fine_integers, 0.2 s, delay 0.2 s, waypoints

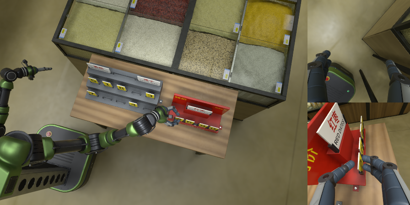R 439 -804 905, 18 -73 -65, -98 -13 -13, 17, tips 0 -19 145, 12 16 146, -12 16 146. L 531 159 661, 28 -1 -96, 59 -78 18, 126, tips 0 75 145, 12 -74 147, -12 -74 147. Base. Camera 191 -761 2210, 22 8 -97, 27 -96 -1
43928,-80442,90509,18303,-17104,9599,1730,0,-1852,14517,1151,1580,14619,-1152,1595,14567,53064,15896,66088,28504,9895,3997,12610,0,7519,14543,1151,-7410,14652,-1151,-7410,14652,0,0,0

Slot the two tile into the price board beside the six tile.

39509,-82059,97701,18257,-19390,10735,4422,0,-3154,14497,1152,2979,14615,-1152,2969,14663,53025,15895,66028,28518,10057,3948,12610,0,7520,14542,1152,-7410,14652,-1151,-7410,14652,15,69,-3
